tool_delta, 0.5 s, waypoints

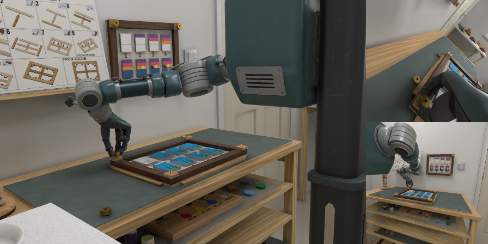R -228 290 1047, 0 100 0, 52 0 85, 18, tips 15 30 124, 24 63 125, 6 63 125, -10 43 56, -22 42 51. Base. Camera 357, -1 19 98, 100 4 0

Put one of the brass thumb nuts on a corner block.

R500500499500500418507t500497500i500503500m500504500r500500500l501499501 B500500500
